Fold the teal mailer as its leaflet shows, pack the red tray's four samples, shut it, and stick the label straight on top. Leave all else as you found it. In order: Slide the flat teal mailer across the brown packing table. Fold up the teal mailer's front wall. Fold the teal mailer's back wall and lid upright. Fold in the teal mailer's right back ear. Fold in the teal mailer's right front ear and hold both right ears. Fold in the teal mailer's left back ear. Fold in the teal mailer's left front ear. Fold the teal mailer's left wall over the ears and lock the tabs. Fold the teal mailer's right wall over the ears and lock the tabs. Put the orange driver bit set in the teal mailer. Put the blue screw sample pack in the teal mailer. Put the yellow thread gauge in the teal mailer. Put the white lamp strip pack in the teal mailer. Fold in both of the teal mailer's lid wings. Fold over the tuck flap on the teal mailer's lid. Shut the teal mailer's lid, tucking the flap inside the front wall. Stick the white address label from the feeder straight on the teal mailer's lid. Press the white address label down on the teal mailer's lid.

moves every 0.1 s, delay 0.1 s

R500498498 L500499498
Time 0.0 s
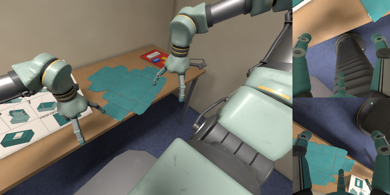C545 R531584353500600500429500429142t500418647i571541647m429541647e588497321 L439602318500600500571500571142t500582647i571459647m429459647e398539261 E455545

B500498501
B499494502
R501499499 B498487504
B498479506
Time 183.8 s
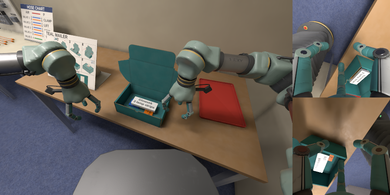C547 R535602329500600500450500413065t500459647i535520646m464520646e603549313 L438602328500600499450501586066t500541646i536479647m465480647e378535292 E499547

B518556439
B515548448
B512538459
B508526471
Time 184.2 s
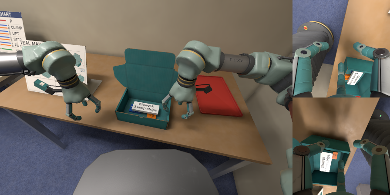C547 R535602328500600500450500413065t500459647i535520646m464520646e604549311 L438603327501600499450501586066t500541646i536479647m465480647e379534294 E499547

B504513485
hold
hold
hold
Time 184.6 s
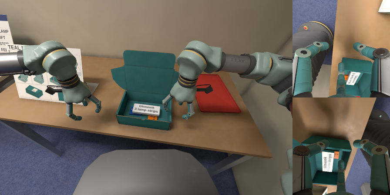C547 R535602328500600500450500413065t500459647i535520646m464520646e604549312 L438602327500600499450501586066t500541646i536479647m465480647e379534292 E499547

hold
hold
hold
hold
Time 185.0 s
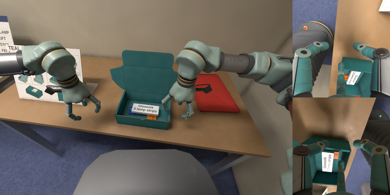C547 R535602328500600500450500413065t500459647i535520646m464520646e603549312 L438602328500600499450501586066t500541646i536479647m465480647e378535292 E499547

hold
hold
E512496
E537488
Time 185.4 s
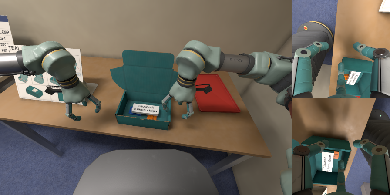C547 R535602328500600500450500413065t500459647i535520646m464520646e603549312 L438602327500600499450501586066t500541646i536479647m465480647e378535292 E499547

E565478
E580473
E572476
hold
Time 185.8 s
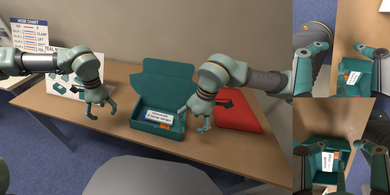C544 R553604319500600500434500425065t500459647i535520646m464520646e617550290 L458604337500600499468501595066t500541646i536479647m465480647e392536314 E511543

hold
hold
hold
hold
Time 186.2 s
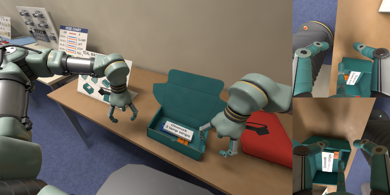C541 R567605309500600500423500436065t500459647i535520646m464520646e625551270 L476605342500600499483501599066t500541646i536479647m465480647e407537330 E520540

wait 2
R504485506504501501500 L514487506502503497500
R509471514508501502500 L527476513503506494500
R512459520512502504500 L539466518504508491500
R514455521513502504500 L543464520505509491500
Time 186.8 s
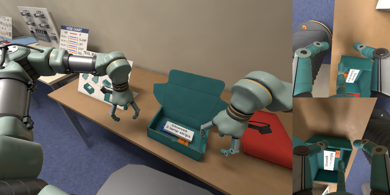C540 R568601310499600503422502437065t500459647i535520646m464520646e626549268 L480602344503600501486500599066t500541646i536479647m465480647e409536330 E520540

R514455521513502504500 L544463520505509490500
R514455522513502504500 L543463520505509490500
R513455522513501504500 L542464520505509490500
R512458521512501503500 L542464521505509490500
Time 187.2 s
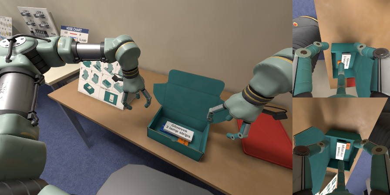C540 R572587318495598518421507439065t500459647i535520646m464520646e628543264 L494590351514599505496496600066t500541646i536479647m465480647e417531333 E520540

R508469515509501502500 L543464521505509490500
L540466520505509491500
R501494502 L529475513504506493500
L515486507
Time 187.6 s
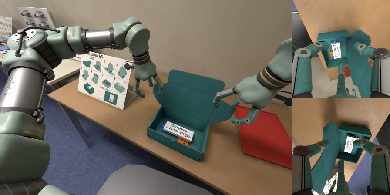C540 R575576325492596529420511441065t500459647i535520646m464520646e629540262 L508579358525597508506491599066t500541646i536479647m465480647e426528335 E520540

hold
hold
hold
hold
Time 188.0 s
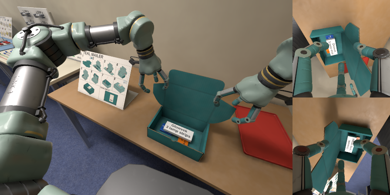C540 R575576325492595529420511441065t500459647i535520646m464520646e629540262 L512576360528595509508488599066t500541646i536479647m465480647e428527336 E520540

hold
hold
R498499499
hold
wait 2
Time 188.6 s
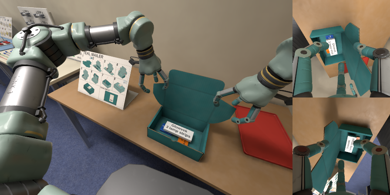C540 R575576325492595529420511441065t500459647i535520646m464520646e629539262 L512576360528595509508488599066t500541646i536479647m465480647e428527336 E520540

hold
R508501514500501500500 L509500514500501500500
R516504527500502501500 L517503528499501500500
R516518529499504501500 L518516529498499500500
R510531519499506502500 L513530519498495500500
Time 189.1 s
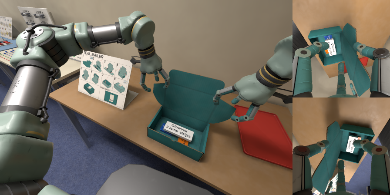C540 R577576329492595529419511442065t500459647i535520646m464520646e629540263 L515576364529595509508489599066t500541646i536479647m465480647e431527337 E520540

R501538507499509502500 L507538505498491499500
R496534500500513503500 L503535498498488499500
R493522498500517504500 L502523494497484498500
R493511499500520505500 L503512493495480498500
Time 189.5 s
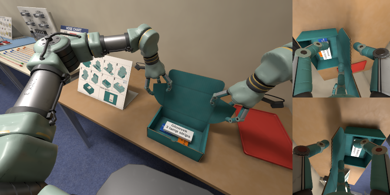C541 R579588333493596528413508451065t500459647i535520646m464520646e628548264 L518588368528596508499492600066t500541646i536479647m465480647e435535339 E520540

R493503500499522506500 L504503493495478497500
R492499499499523506500 L504500493495477498500
R491498498500524505500 L503498492496476497500
R490498496501524504500 L502498490497476497500
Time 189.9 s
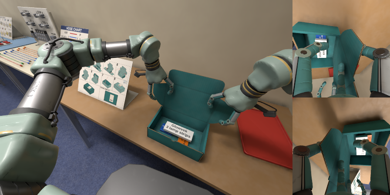C541 R577590333494595529403501475066t500459647i535520646m464520646e627551266 L519590366528595510474498596066t500541646i536479647m465480647e435536340 E520540

R490498496502524503500 L501498489498476497500e500500500
R489498496503524503500 L502498488499476497500e501499500
R488498496503524503500 L503497488499475496500e501499500
R487498497504524503500 L504497487499475495500m496501500e501499500
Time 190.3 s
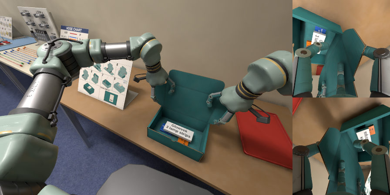C540 R574590333498595532400498498065t500458647i535520646m467521646e626551268 L520590364528595515452501588066t500542647i536479647m467478647e435536340 E520540

R487497498504525503500m496499501 L505497487499475494500m495501500e504501501
R486497499504524503500t500502500 L507497487499476494500t500498500m494502500
R485497500505524504500m495499501 L509497487499476493500m493502500
R483497502506523505500t500503499m494499500 L511497486499476493500t500497500m493501500
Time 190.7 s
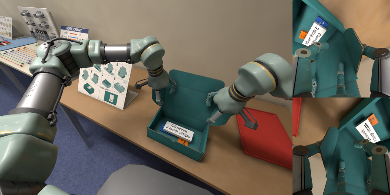C541 R570590332504593536403495525065t500457647i535520646m467521647e623552272 L522589360529593522430505571065t500543647i536479647m468479646e435536339 E520540

R481496504507523507500 L514496486498477491500m493500500
R478496507508520508500t500504499 L517495485497480489500t500496499m493499500
R475496510507512508500m496501500 L522496484497488489500t500496499m493498500
R475496512506504506500m497502500 L524496484498496492500t500495499
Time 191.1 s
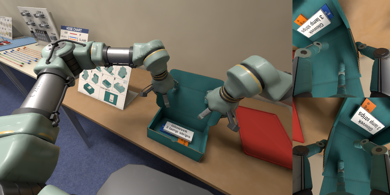C540 R565589334508591541414486548066t500458646i535520646m464519647e619553277 L526589356531591528415514551066t500543647i536479647m465482646e437537340 E520540

R485494507t500504500 L515494490499499495500
R498493500501501500500m500501500 L503493497500499499500m497498501
R509491493500503499500i497498500m505499500 L491491504500497501500i496502499m504500500
R513490491499504498500t500501500i500500501m503500500 L487490505500496502500t500494499i491505498m511503499
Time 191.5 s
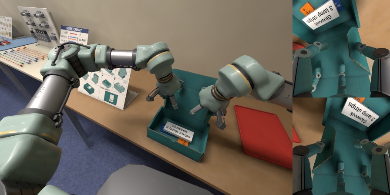C541 R559587337506589545417480551067t500459647i535520646m462521647e616553279 L531587353536589528413520546069t500541647i536479647m460480647e439538341 E520540

R510492492 L489493504t500501500i501500500m504500500
Lt500501500i503498500
Ri501501500 Lt500502500i505497501
R500499499
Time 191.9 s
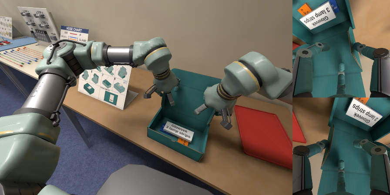C540 R563585335509589544418481554066t500458647i535520647m465520647e618552278 L528585355534590529412519543065t500542647i534480646m465480647e438537340 E520540

hold
Rt500501499 Lt500499500
L500498499
R502498499498498499500t500502499 L498497500501503502500
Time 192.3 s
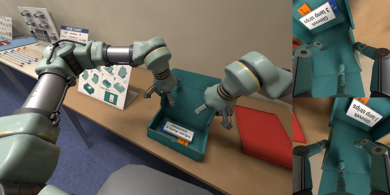C540 R563585335509589544418481554067t500458646i536521647m465520647e617552278 L528585355534590529412519543067t500542647i535479647m464480647e438537340 E520540

R507497498495492498500 L496496503501509506500t500498500
R511497497491487496500 L494494506501515509500
R515496497489484495500t500502500 L493493507500518511500
R513497497490487496500 L492489507500519511500t500498500
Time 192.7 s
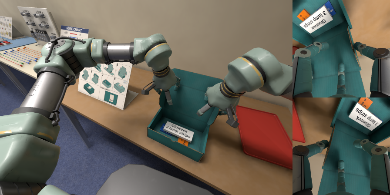C540 R566585334507592538412489545066t500459646i536521647m465520647e619550277 L526584357530592526417512555066t500542647i535479647m464480647e438534340 E520540

R508497498494492498500 L492484507501520510500
L491478507501521508500
L491472507502521507500
L488475507498516504500
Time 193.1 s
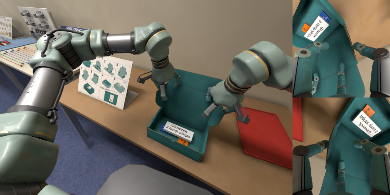C541 R568585334506594533408492540066t500460646i536521647m465521647e619548276 L523578359525595520431503572065t500540647i535479647m464480647e438529338 E520540

L484485507492506500500t500501500
Rt500500501 L480496507485496497500
L478502508481490496500
L477504508480488496500
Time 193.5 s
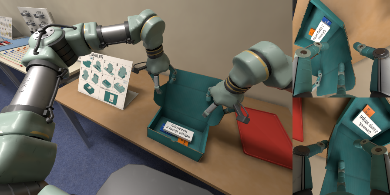C540 R568585334506594533409492540066t500459647i536521647m465521647e619548276 L518575362527596507433513573066t500541647i535479647m464480647e435529338 E520540

Rm499500500 L477504508480487496500
L477504507480487496500
L477503507480487496500
L480508506483489497500
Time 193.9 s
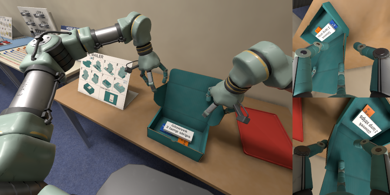C540 R568585334506594533409492540066t500459647i536521647m465521647e619548276 L511577364531595492425530559066t500541647i535479647m464480647e431532338 E520540

Rt500500499 L484517504486492497500
Rm498500500 L490529501491495498500
L495539498495497499500
L500539492
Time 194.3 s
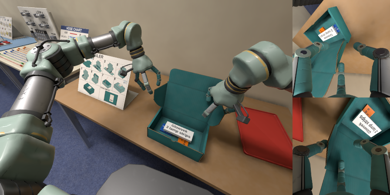C541 R568585334506594533409492540066t500459646i536521647m465520647e620548276 L506585365535591479421541546066t500541647i535479647m464480647e427540338 E520540

L504531483
R498499500501503501500 L509518476
R494499502503508503500 L514507473
R490499504505513505500t500501500 L513507474501500501500
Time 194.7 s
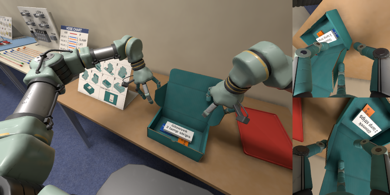C541 R567585334506594534410491542066t500458646i536521647m465520647e619548276 L508593359535591480421541545066t500541647i535479647m464480647e425546339 E520540

R488499505507516507500 L507514478502500503500m501499500
R490499504506514506500 L499523481503500506500
R494499502504509504500 L494528484504501507500m502498500e499505500
R497499501t500502500m498501500 L493529485504501507500
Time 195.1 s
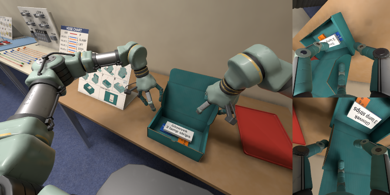C540 R564585336506592539418483554066t500458647i536521647m465520647e618551278 L510598353532593482419536546066t500541647i535479647m464481647e425547339 E520540

L493528486504501507500m501497500
Rm498502500 L494526487504500508500
Rt500502500 L496524489505500509500
L497518492505500508500
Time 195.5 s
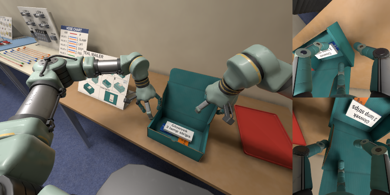C540 R564585336506592539419482555066t500459647i536521647m465520647e617551278 L507608349524596486417527548066t500541647i535479647m465479647e425549339 E520540

L499510495
hold
hold
Lm499500500
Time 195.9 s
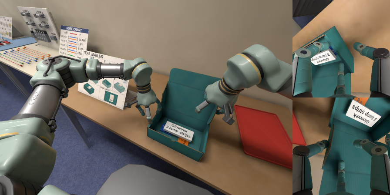C540 R564585336506592539419482555066t500459647i536521647m464521647e617551278 L506612348518598490415521549066t500541647i535479647m465479647e427549339 E520540

hold
L500500499
L500504499500499501500
R500498499500499500500 L499508499501499502500
R503498498498494498500m498500500 L500511499501499503500
R506496496496488495500 L500511499502500503500
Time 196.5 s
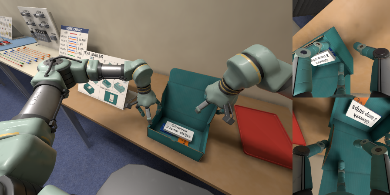C540 R564585336506592539418482554067t500459647i536521647m464521646e617551278 L506614348517598491415520548066t500541647i536479646m465479646e427550340 E520540

R509495495494483493500 L500510498
R511492495494480492500t500502499m501500500 Lm499501500
R511486496494479493500
R512478497495479494500 Lm500501501
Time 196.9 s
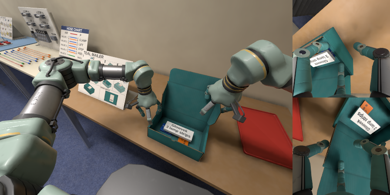C540 R567583335506594534407493536066t500460646i536521647m464521646e619547277 L506614349516598491415519548067t500541647i536479645m464479646e428550340 E520540

R511470496496479495500 L499509499i500501502
R513465495496481498500
R520470490494493507500t500499501
R528478484490507517500t500498501 Li499501502
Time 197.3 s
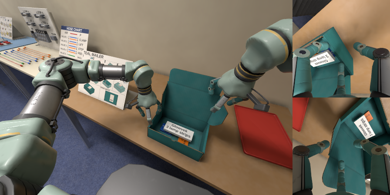C540 R571574334503595531402497517066t500461646i536521647m464521647e620540274 L506614349517598491415519549067t500541647i536479646m465479646e428550340 E520540

R533486479487518524500
R535490477485523528500 Li499501503
R532492481485524528500 Lm500502502
R528494487485524528500 Li499501503
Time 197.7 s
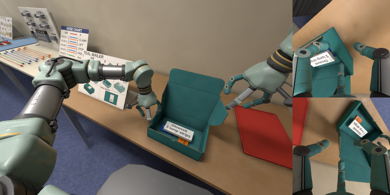C540 R580569327482596519410476537067t500459647i536521647m464521646e627542266 L506614349517598491415519548066t500541647i536479646m464479646e428550340 E520540

R522496496485523528500
R518498504485523528500
R513501513485524528500 Lm499501500
R509502520485524528500 Li500501501
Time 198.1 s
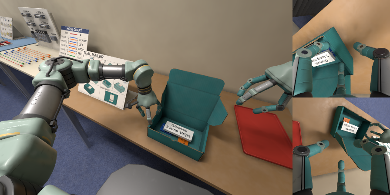C540 R587568325455589512435459564067t500459647i536521647m464521647e632549261 L506614349517598491415519548066t500541647i535480647m465479647e428550341 E520540

R505503524485524528500
R503503526485524528500
R501502527485524528500
R499501527485524528500
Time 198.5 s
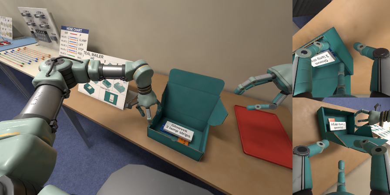C540 R588568334430570514475457587067t500459647i536521647m464521647e629560264 L506614349516598491415519548066t500541647i536480647m465480647e428550340 E520540

R498500527485524528500 Li500500501
R497500526486522527500
R498499519490516519500
R498499510
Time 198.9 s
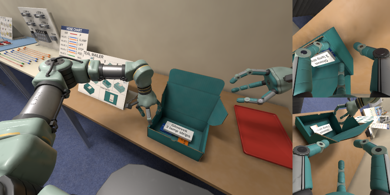C540 R588568343416549524509469595067t500459647i536521647m464521647e626569267 L506614349517598491415519548066t500541647i536480646m465479647e428550340 E520540

hold
R498499500500501501500
hold
L499510499
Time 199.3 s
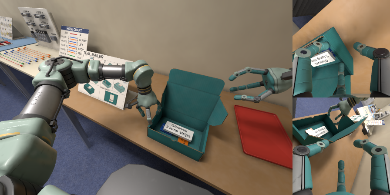C540 R587568344416547525513471595067t500459647i536521647m464521647e626570267 L506614349517598491415519548066t500541647i536480646m465479647e428550340 E520540

hold
R491500504501500499500
R475500511
R459501519e480510521
R450501523501500499500e475511526
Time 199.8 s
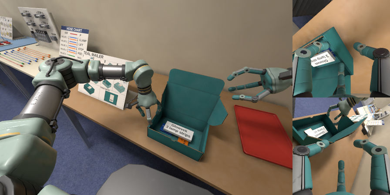C540 R583568346416547526513470595067t500459647i536521647m464521646e623572270 L506614349516598491415519548066t500541647i536480646m465480647e428550341 E520540

R451504523502499499500
R458510520504497499500
R468514515507495498500
R478516510510492497500 Lm498502500
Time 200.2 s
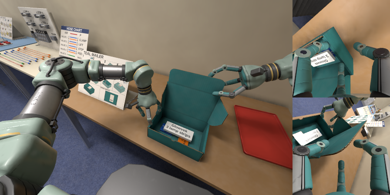C540 R568570353416548525510468594067t500459647i536521647m464521647e616576277 L506614349517598491415519548066t500541647i536479646m465479647e428550340 E520540

R487513506513491495500 Li499500502
R493507502516490494500
R496502499517491492500
R497498497518492489500
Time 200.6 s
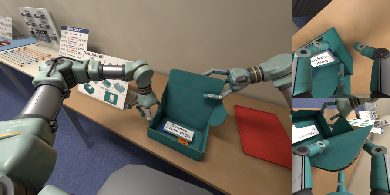C540 R564574355416548524500456590067t500459647i536521647m464521647e614577278 L506614349516598491415519548066t500541647i536479646m464479646e428550340 E520540

R498496496518495487500 Lm499502501
R498495495518497485500
R498495493518498485500
R498496493518498484500i501498500
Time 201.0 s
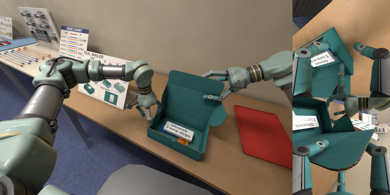C540 R563574355421554529487440579067t500458647i535522647m464521647e616576277 L506614349516598490415519548066t500541647i535479647m464479646e428550340 E520540

R498497493518499484500t500502499i502497500
R498498493518499484500t500503499i503496500
R498498493518499484500
R498499493518499483500i504495500
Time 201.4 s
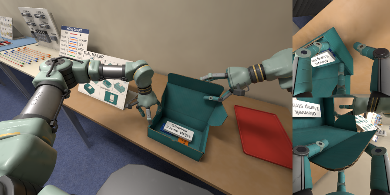C540 R562573353430560539475428565067t500457647i533523646m464521647e620576273 L507614349516598491415519548066t500541647i535479647m464479647e428550341 E520540

R497500493518499482500t500504499i505495500
R497502492518500482500i506495500
R497504492517500482500i507494500 Li500500501
R497506492516501482500
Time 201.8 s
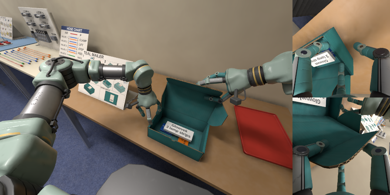C540 R561572351441563551462423550066t500458647i532523646m464521647e622576270 L507614349516598491415519548066t500541647i535479647m464479647e428550341 E520540

R496512492512502484500i508494501 Lm499503501
R495520493508504488500i508493501
R495529496503506492500i509493501
R495536501500508495500t500498501i508491501
